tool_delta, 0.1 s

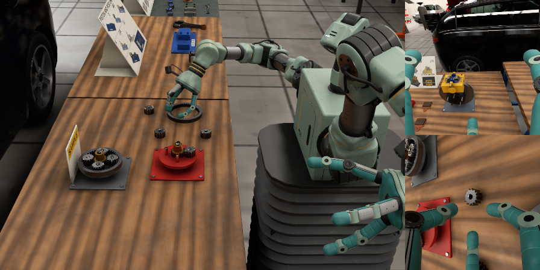R -90 848 1483, -50 74 -45, 49 67 56, 46, tips 0 -31 147, 27 15 147, -27 16 147. L 202 491 557, -98 19 -5, -13 -44 89, 142, tips 0 82 147, 71 -41 147, -71 -41 147. Base. Camera 1793, 1 54 84, 100 -2 0

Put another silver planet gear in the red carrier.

R502488521477497496503t500499500i502501500m498501500 L500500502 B500500500
